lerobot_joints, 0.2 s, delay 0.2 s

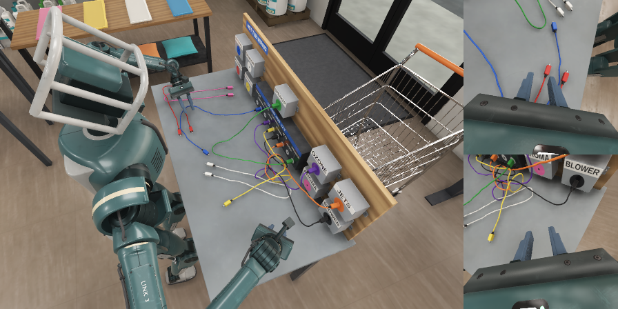R joints 111 93 -122 120 -85 42 -19, 428 -335 999, 50 41 -76, 64 -77 0, 32. L joints 104 102 -125 110 -57 62 -89, 308 372 930, 12 -64 -76, -99 -16 -2, 30. Torso joints 441. Base. Camera 188 -544 1824, 20 54 -82, 94 -34 1
{"right_j1.pos": 111.5, "right_j2.pos": 93.4, "right_j3.pos": -122.3, "right_j4.pos": 119.9, "right_j5.pos": -84.6, "right_j6.pos": 42.2, "right_j7.pos": -18.6, "right_grip.pos": 29, "left_j1.pos": 103.5, "left_j2.pos": 102.5, "left_j3.pos": -125.4, "left_j4.pos": 109.9, "left_j5.pos": -57.2, "left_j6.pos": 61.7, "left_j7.pos": -89.5, "left_grip.pos": 27, "t1.pos": 441.2, "forward.pos": 0.0, "left.pos": 0.0, "turn_left.pos": 0.0}

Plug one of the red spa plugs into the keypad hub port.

{"right_j1.pos": 111.3, "right_j2.pos": 93.4, "right_j3.pos": -122.5, "right_j4.pos": 119.8, "right_j5.pos": -84.7, "right_j6.pos": 41.9, "right_j7.pos": -18.7, "right_grip.pos": 29, "left_j1.pos": 96.1, "left_j2.pos": 97.3, "left_j3.pos": -126.4, "left_j4.pos": 106.8, "left_j5.pos": -54.0, "left_j6.pos": 59.3, "left_j7.pos": -100.2, "left_grip.pos": 27, "t1.pos": 442.5, "forward.pos": 0.2, "left.pos": 0.0, "turn_left.pos": 0.0}
